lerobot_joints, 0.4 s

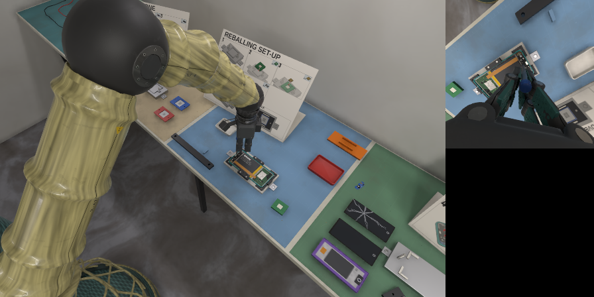R joints 142 10 -7 100 -5 -41 58, 749 -365 97, -1 0 -100, 92 40 -1, 8. Torso joints 546. Base. Camera 218 -550 856, 52 26 -81, 44 -90 -1
{"j1.pos": 141.6, "j2.pos": 9.6, "j3.pos": -7.3, "j4.pos": 100.5, "j5.pos": -4.7, "j6.pos": -40.8, "j7.pos": 58.4, "grip.pos": 7, "t1.pos": 546.1, "forward.pos": 0.0, "left.pos": 0.0, "turn_left.pos": 0.0}

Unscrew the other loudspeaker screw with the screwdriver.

{"j1.pos": 141.5, "j2.pos": 12.6, "j3.pos": -4.2, "j4.pos": 99.9, "j5.pos": -10.9, "j6.pos": -41.2, "j7.pos": 46.3, "grip.pos": 5, "t1.pos": 545.9, "forward.pos": 0.0, "left.pos": 0.0, "turn_left.pos": 0.0}
